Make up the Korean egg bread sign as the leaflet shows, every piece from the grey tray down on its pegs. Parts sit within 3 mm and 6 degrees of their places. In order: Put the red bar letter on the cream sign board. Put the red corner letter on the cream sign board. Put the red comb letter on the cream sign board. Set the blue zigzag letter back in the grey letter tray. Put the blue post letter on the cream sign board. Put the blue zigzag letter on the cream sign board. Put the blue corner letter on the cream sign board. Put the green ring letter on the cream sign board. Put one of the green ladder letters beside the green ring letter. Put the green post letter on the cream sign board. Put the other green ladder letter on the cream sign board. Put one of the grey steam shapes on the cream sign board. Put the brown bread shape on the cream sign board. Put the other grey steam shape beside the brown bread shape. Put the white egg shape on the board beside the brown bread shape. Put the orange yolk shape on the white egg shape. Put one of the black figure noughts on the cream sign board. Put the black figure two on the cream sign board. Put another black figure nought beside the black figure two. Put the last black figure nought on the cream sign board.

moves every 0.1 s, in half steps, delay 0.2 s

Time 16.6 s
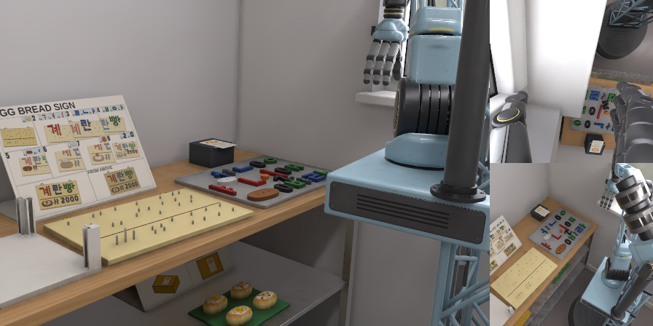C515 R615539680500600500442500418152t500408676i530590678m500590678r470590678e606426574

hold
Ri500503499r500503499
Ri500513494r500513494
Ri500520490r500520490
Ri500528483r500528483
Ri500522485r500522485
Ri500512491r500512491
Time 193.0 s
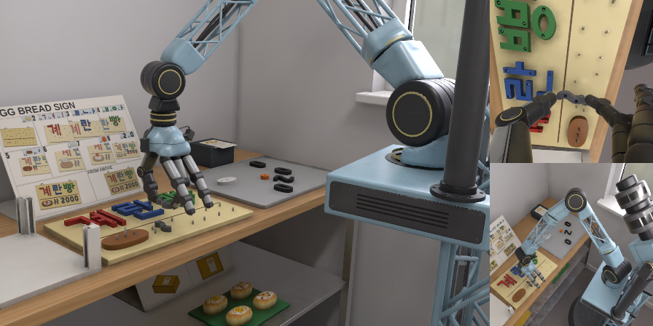C515 R455604552500600501578500437051t500461676i530614666m500535678r470615665e532457591

R490528459
R495528479
R498518496
hold
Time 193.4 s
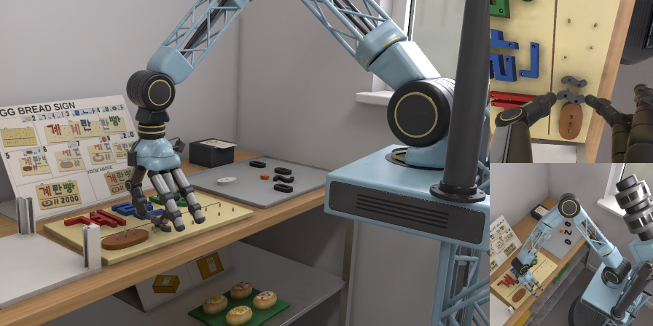C515 R453609543501600501578500437051t500461676i530614666m500535678r470615665e524460586

R500500500
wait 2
R503502499
R504506498
R504510498499498502500e498506506
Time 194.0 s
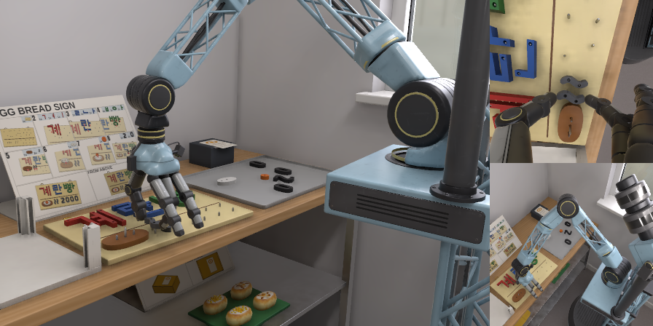C515 R453610542500600501578500437051t500461676i530614666m500535678r470615665e523461586

R504510498e497508505
R503512499e495508504
R500512500e493506500
R500512500e493508500
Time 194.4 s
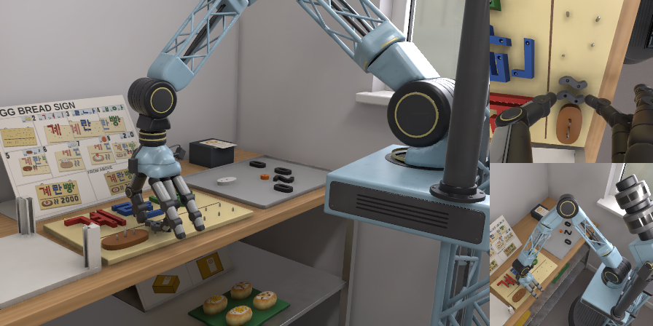C515 R453612542500600500578500438051t500461676i530614666m500535678r470615665e523462587

R500508500e496506499
Re496504499
R500502500
hold
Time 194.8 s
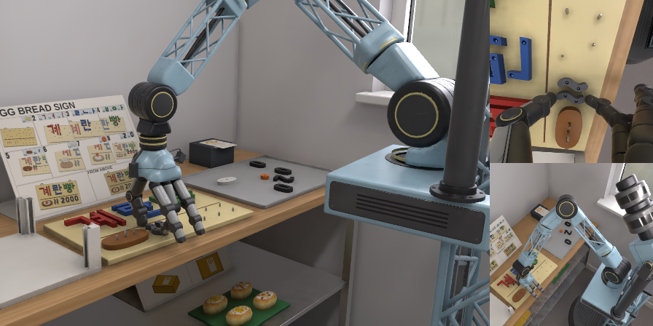C515 R453614542500600500578500438051t500461676i530614666m500535678r470615665e522463587

hold
R502500501m500498500
Rt500501500m500499500
Rt500499500m500501500
R500500500
R500498500t500499500m500501500
R500496500t500498500m500501500
R500480500t500496500m500503500
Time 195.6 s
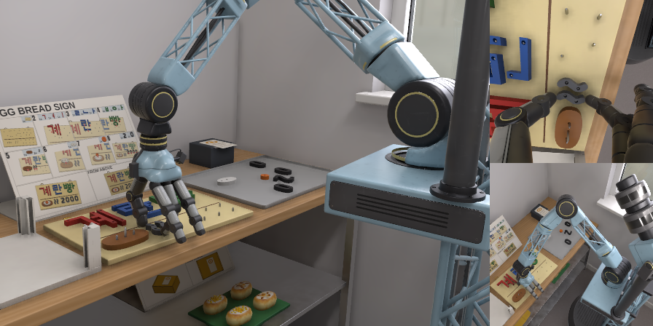C515 R453614542500600500578500438053t500460676i530614666m500536678r470615665e522463587

R501464506t500497500
R509454528500502500500i500505496m500503500r500505496
R522456559i500508494r500507494
R531468592501502498500i500508493r500508494
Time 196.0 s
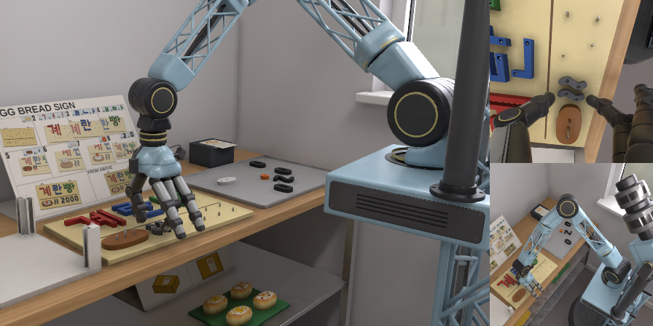C515 R454609543500600500578500438058t500457676i530614666m500539678r470615665e526459588

R537480611500504500500i500506495r500506495
R542492622500504500500
R544498626500504500500e569498555
R544500626501504498500i500501499r500501499
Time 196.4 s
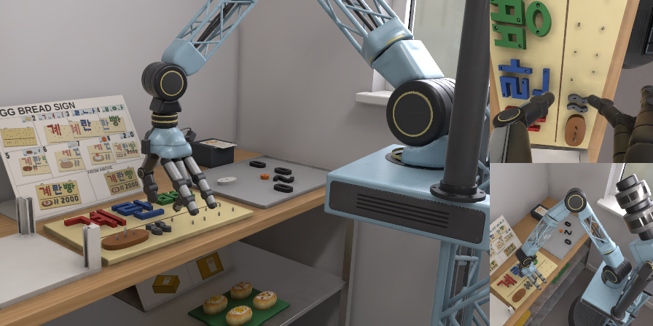C515 R460603561499600501577501436060t500457676i530623658m500540678r470623658e540455596

R543500625501504498500
R542498625500504500500
R542500625500504500500
R544500626500504500500
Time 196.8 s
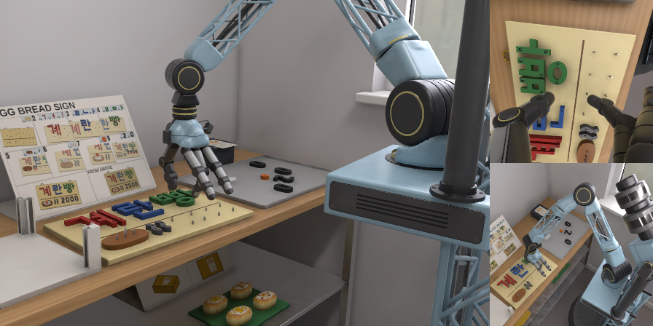C515 R470603589500600500575500434060t500457676i530624657m500540678r470624657e553455606

R544500623501504498500
R544498623501504498500
R542500625501504498500e556520542
R544500626502504501500
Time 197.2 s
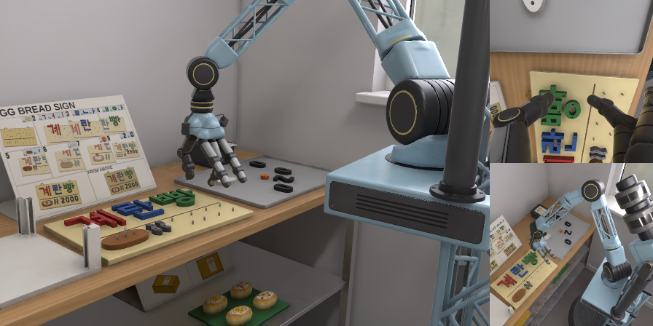C515 R477603611500600500574500433060t500457676i530624657m500540678r470624657e565457614

R544500623502504501500
R540502613500504500500
R536506603501504498500
R530516587
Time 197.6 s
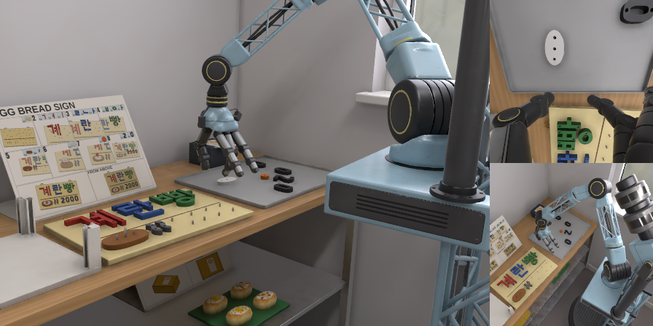C515 R486603636500600500572500431060t500457676i530624657m500540678r470624657e576462622

R524520568503502500500
R513526541502502501500
R505528521
R502518504
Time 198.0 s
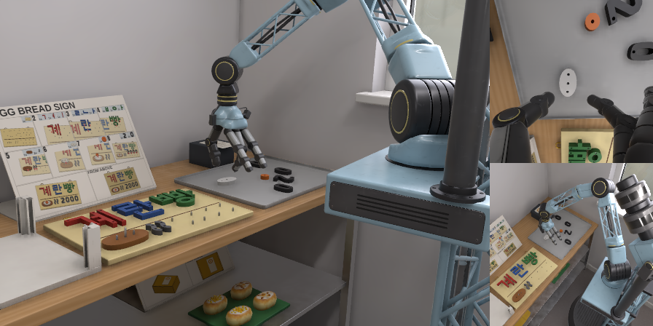C515 R492606652500600500571500430060t500457676i530624657m500540678r470624657e580467627

hold
hold
R500500500
hold
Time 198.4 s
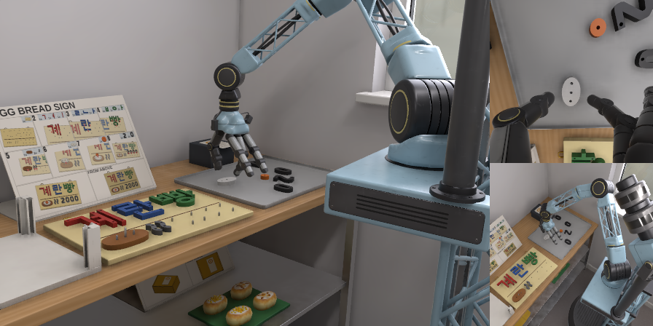C515 R492609654500600500571500429060t500457676i530624657m500540678r470624657e579468628

R498506499t500504500m500497501
R498516499498502499500t500505500m500496501
R498526499t500505500m500495500
R497534501t500503499i500498502m500496499r500498502
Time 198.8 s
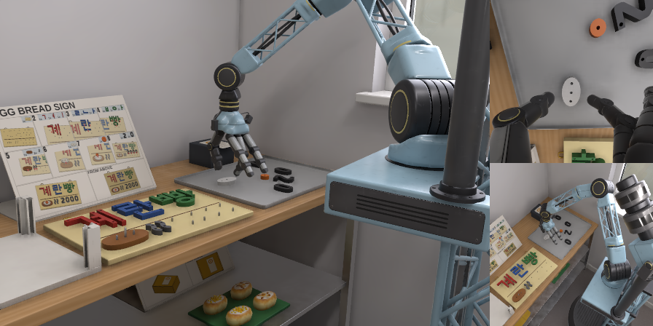C515 R492610653500600501571500429057t500458676i530624657m500539678r470624657e579469628

R498530499t500502500i500501500m500498500r500501500
R498524499500500500500
R500514500t500501500
R502506501
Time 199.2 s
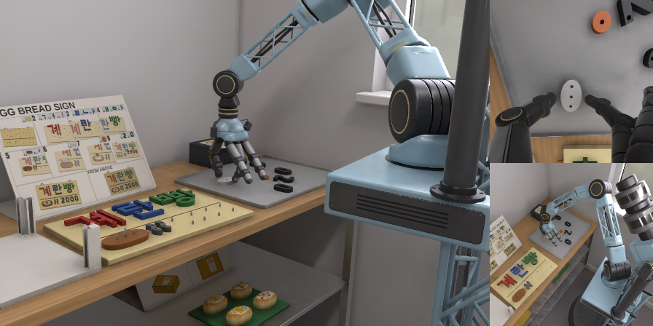C515 R492616653501600500570499429049t500462676i530625657m500535678r470625657e576472630

hold
hold
Rt500504500m500496500
Rt500505500m500494500
hold
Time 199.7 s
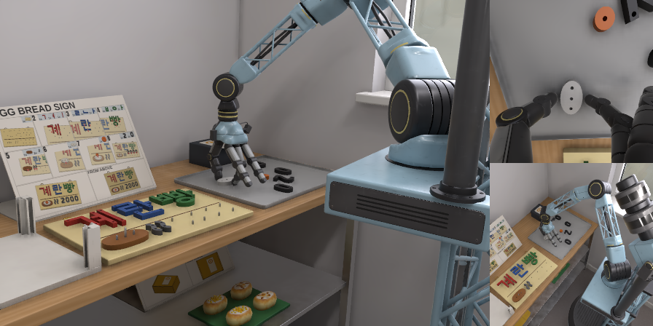C515 R492617653500600500570499429049t500463676i530624658m500535678r470624658e576473630

Rt500505500m500494500
Rt500505500
Rt500501500m500499500
Rt500502499i500499500m500495498r500499500
Rt500503499i500496503m500494498r500496503
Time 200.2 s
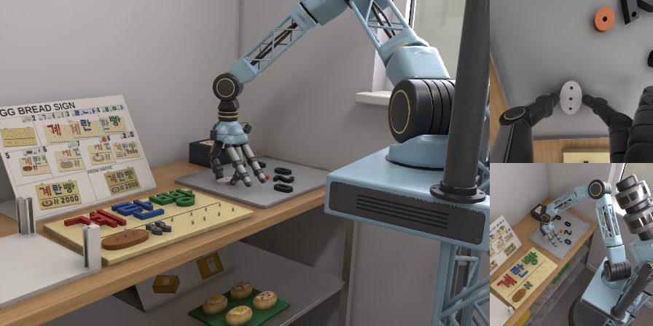C515 R492617653500600500570500429039t500467676i530624658m500529679r470624658e576472630

Rt500504499i500495504m500493498r500495504
Ri500497502m500495499r500497502
R501492498r500499500
R501474498i500502499e512490496
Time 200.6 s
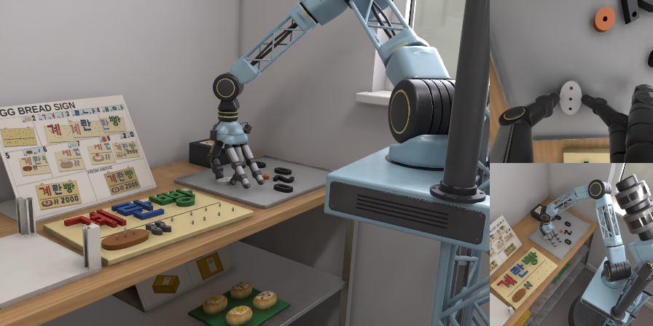C515 R492617653500600500570500429038t500467676i530614666m500528678r470614666e576472630

R497450491
R489432470
R475434438
R459452405i500499500m500494499r500505496
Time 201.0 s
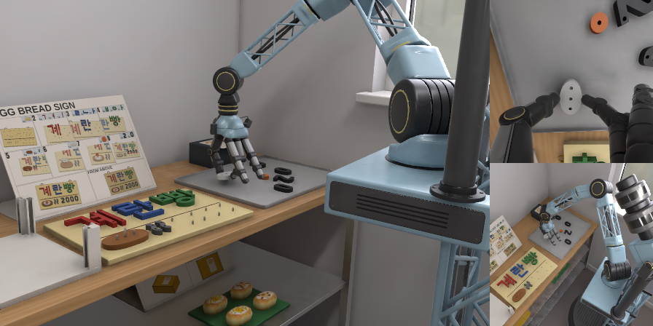C515 R491609651500600500570500428038t500467676i530615665m500529678r470610669e578468627

R451474385
R449490374i500497502
R448498371500498500500i500494504
R448500371499498502500e445488467
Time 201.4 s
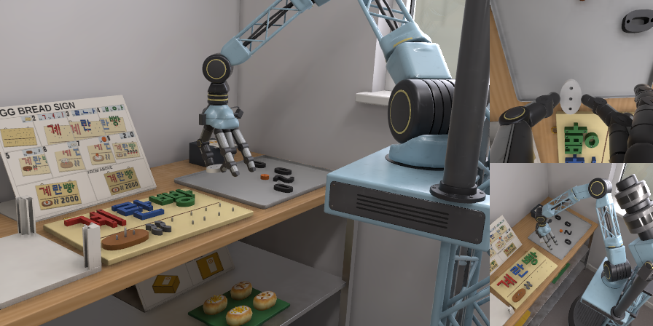C515 R482602630501600500570500428038t500467676i530614666m500528678r470610669e571460619

R447500373
R449500374
R447500373
R448500371
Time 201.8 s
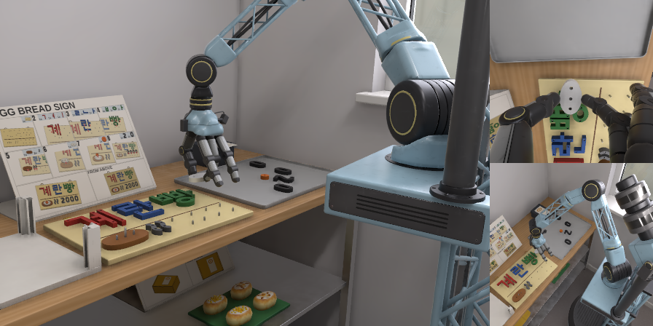C515 R472602605500600500570500429038t500467676i530608669m500528678r470610669e559457611

R449498374500498500500
R449498374
R448500371497498501500
R448500371497498501500e434512459
